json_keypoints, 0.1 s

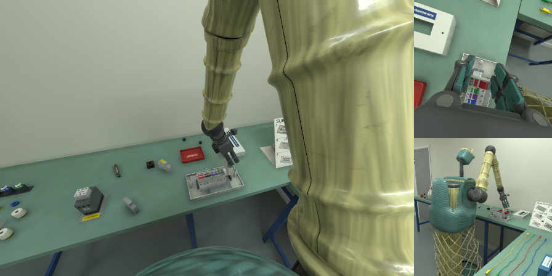R 551 -282 174, -2 -45 -89, -100 3 1, 43. Base. Camera 132 -26 675, 75 -23 -62, -30 -96 0
{"arm": {"points": [553.6, -227.9, 281.2, 583.1, -282.4, 173.7, 519.8, -280.8, 174.1]}, "base": [0.0, 0.0, 0.000]}

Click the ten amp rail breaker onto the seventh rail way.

{"arm": {"points": [550.0, -227.1, 258.0, 577.3, -280.6, 150.7, 523.8, -279.3, 149.8]}}
